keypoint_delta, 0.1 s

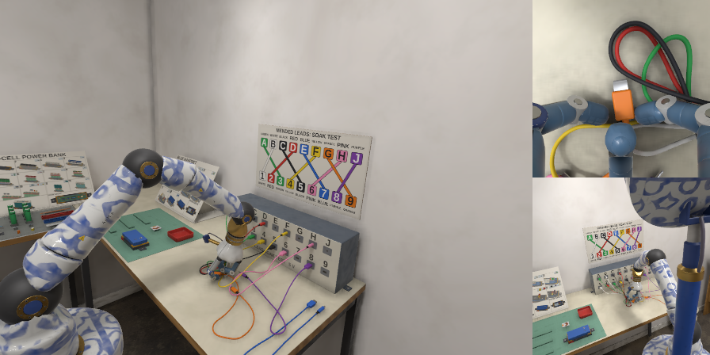R -120 563 834, -26 96 7, 67 13 73, 27, tips 0 -21 132, 19 11 133, 18 -10 95. Base. Camera 561, 1 24 97, 100 -6 0

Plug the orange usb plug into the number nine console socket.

R498500502497500493500501503t500500501i500500500m500500500 B500500500
